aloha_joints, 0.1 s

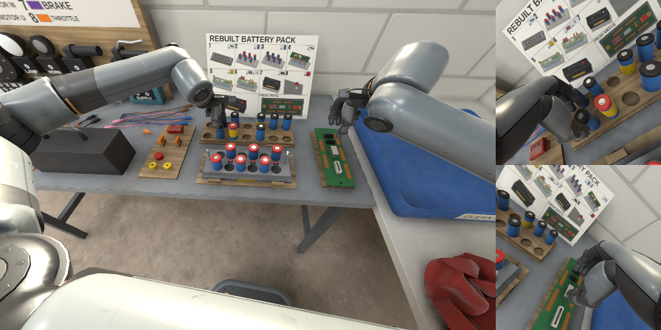R joints 52 72 -42 129 58 -80 60, 559 -173 163, 0 -1 -100, 100 9 0, 37, tips 17 20 123, 26 73 125, 6 74 125, -13 40 67. L joints 67 71 -61 98 -117 66 -128, 618 195 85, -1 0 -100, -100 -9 1, 37, tips 17 -20 124, 26 -73 125, 6 -74 125, -13 -40 66. Torso joints 547. Base. Head 9 52. Camera 125 12 496, 61 10 -78, 16 -99 0
[1.169, 1.232, -1.065, 1.706, -2.044, 1.152, -2.228, 0.38, 0.017, -0.020, 0.124, 0.026, -0.073, 0.125, 0.006, -0.074, 0.125, -0.013, -0.040, 0.066, 0.900, 1.257, -0.730, 2.243, 1.011, -1.400, 1.044, 0.38, 0.017, 0.020, 0.123, 0.026, 0.073, 0.125, 0.006, 0.074, 0.125, -0.013, 0.040, 0.067, 0.547, 0.000, 0.000, 0.000, 0.158, 0.901]

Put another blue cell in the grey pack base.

[1.157, 1.229, -1.072, 1.712, -2.062, 1.139, -2.213, 0.38, 0.017, -0.020, 0.124, 0.026, -0.073, 0.125, 0.006, -0.074, 0.125, -0.013, -0.040, 0.067, 0.899, 1.258, -0.729, 2.244, 1.012, -1.400, 1.044, 0.39, 0.017, 0.021, 0.123, 0.026, 0.073, 0.124, 0.006, 0.073, 0.125, -0.013, 0.040, 0.067, 0.547, 0.000, 0.000, 0.000, 0.157, 0.900]
